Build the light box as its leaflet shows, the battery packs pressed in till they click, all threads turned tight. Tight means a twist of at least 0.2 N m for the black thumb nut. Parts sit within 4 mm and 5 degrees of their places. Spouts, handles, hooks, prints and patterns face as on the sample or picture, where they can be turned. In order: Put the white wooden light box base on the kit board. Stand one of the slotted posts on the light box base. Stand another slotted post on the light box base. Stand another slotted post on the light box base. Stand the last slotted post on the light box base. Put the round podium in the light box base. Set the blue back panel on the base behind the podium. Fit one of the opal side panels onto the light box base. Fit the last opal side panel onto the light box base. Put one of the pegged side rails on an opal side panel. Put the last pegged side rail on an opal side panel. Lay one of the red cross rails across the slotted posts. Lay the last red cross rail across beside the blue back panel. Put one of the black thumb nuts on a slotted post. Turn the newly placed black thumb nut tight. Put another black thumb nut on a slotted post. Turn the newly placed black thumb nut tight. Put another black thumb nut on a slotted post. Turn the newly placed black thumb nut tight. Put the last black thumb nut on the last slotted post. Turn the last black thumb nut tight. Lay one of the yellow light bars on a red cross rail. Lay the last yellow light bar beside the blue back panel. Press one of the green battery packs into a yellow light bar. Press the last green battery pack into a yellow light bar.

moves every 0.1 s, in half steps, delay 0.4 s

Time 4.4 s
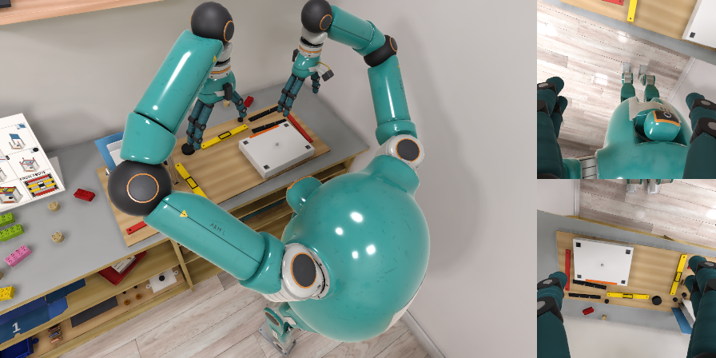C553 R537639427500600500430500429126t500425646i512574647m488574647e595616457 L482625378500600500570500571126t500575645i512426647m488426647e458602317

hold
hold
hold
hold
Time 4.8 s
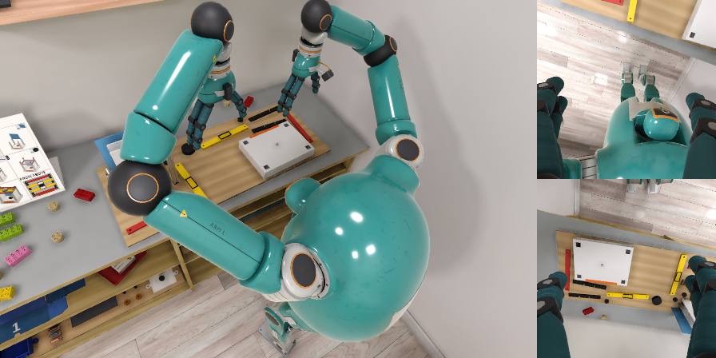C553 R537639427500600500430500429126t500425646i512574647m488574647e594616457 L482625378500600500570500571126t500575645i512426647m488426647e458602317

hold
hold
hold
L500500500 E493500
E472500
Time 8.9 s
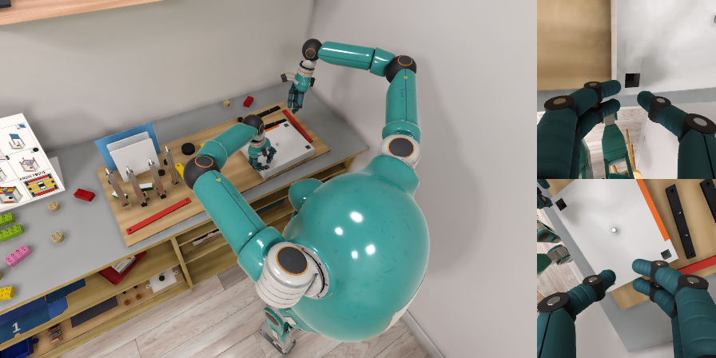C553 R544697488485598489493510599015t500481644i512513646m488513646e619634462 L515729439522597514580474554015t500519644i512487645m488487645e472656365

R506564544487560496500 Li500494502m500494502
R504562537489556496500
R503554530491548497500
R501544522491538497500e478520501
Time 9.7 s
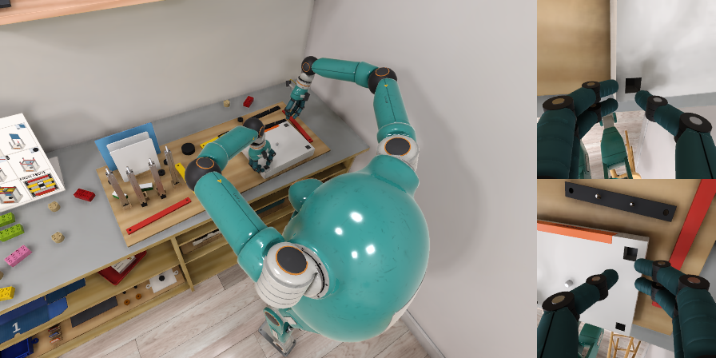C553 R546724507479597486573525564017t500482646i512516647m488516647e610648465 L515731439522597515580474554018t500518645i512483647m488483647e472657365

hold
hold
R502516501 L497514501
R503530499 L497526501
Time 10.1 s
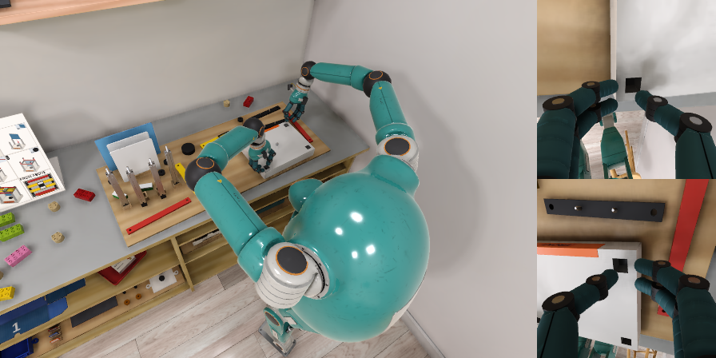C553 R547730509479597486580526554017t500482646i512517647m488517647e607651466 L515731439522597514580474554018t500518645i512483647m488483647e472657365

R503532499 L500528500
R500522500 L500520500
R500518500 L500518500
R500516500 L500518500
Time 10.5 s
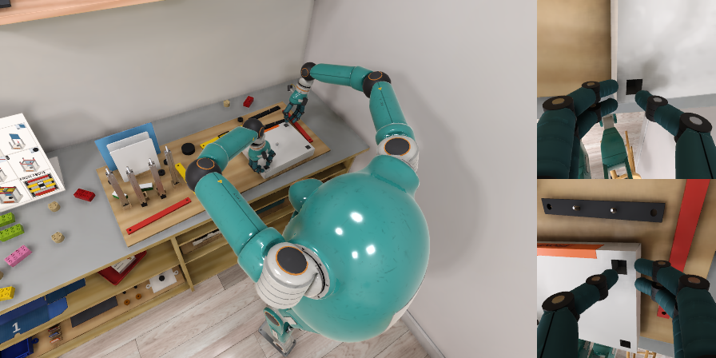C553 R547732509479597486580526554017t500482646i512517647m488517647e607651466 L515733439522597515580474554018t500518645i512483647m488483647e472657365

R500516500 L502516501
R500516500 L502514501
L502508501
hold
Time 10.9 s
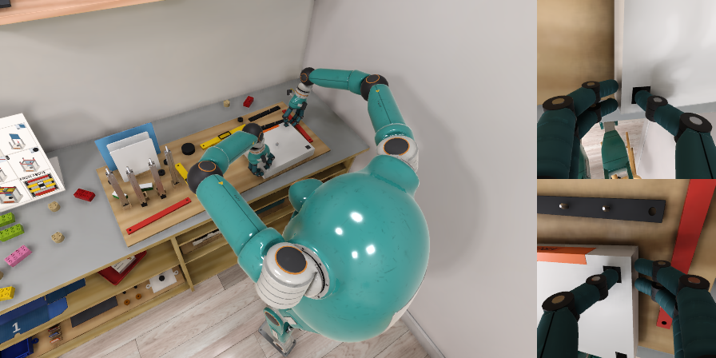C553 R547737509479597486580526555017t500482646i512517647m488517647e606655466 L515737439522597514580474554018t500518645i512483647m488483647e473661365

Rt500499500 Lt500502501
hold
Rt500504500i500495500m500495500 Lt500498501i500504500m500504500
Rt500505500 Lt500496500i500505500m500505500
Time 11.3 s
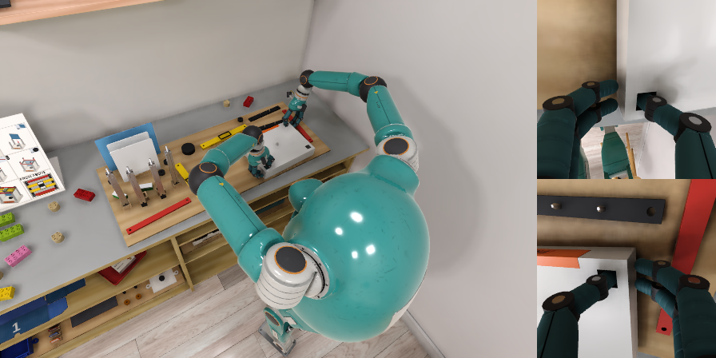C553 R547740509479597486580526554017t500483646i512517647m488517647e606656466 L515740439522597515580474554017t500517645i512483647m488483647e473662365

Ri500494500m500494500 Lt500495500i500505500m500505500
Rt500505500i500497500m500499500 Lt500495500i500505500m500505500
Rt500513495i500490496m500490496 Lt500499500i500501500m500501500
Rt500525486i500480490m500480490 Lt500487493i500511495m500511495
Rt500527483i500477488m500477488 Lt500474485i500521490m500520490
R500500500t500523486i500480490m500480490 Lt500466477i500527485m500527485
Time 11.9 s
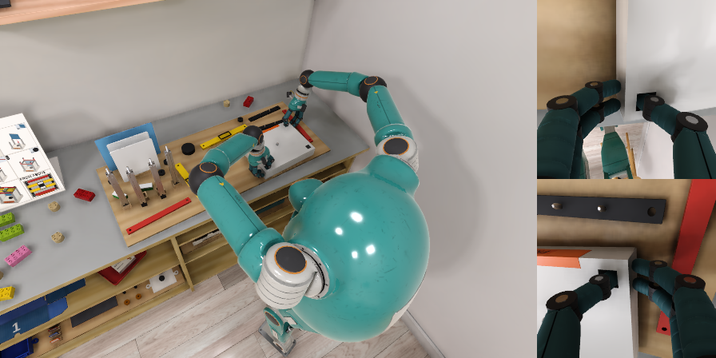C553 R547740509479597486580526554011t500486646i512513647m488513647e606656466 L515740440522597514580474554011t500515646i512486647m488487647e473662366

Rt500524487i500480491m500480491 Lt500467479
Li500526486
hold
hold
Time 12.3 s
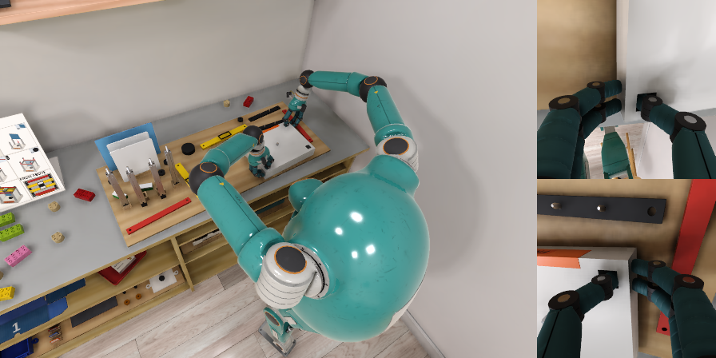C553 R547740509479597486580525555006t500488645i512511646m488511646e606656466 L515740440522597514580474554006t500513645i512489646m488489646e474662366

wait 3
L500496500
hold
hold
R500484500 L500482500
R500470500 L498468499
R498454499t500526485i500478490m500479490 L497454497
R494446494t500530482i500476488m500476489 L492448491
R477458480t500532479i500474486m500474487 L475460479
R456478466t500534478i500473485m500473486e485482499 L452478467
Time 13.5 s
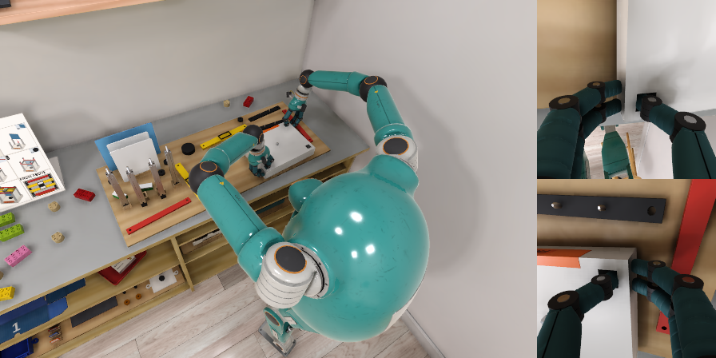C553 R547739509479597486580525555007t500488645i512512647m488511646e606656466 L515739440521597514580475554006t500512645i512489646m488489646e474662366

R441492455e475488500 L437494456
R436492451499502502500e472490501 L432496452501502498500
R435494449 L430496449
R437496449 L432496450
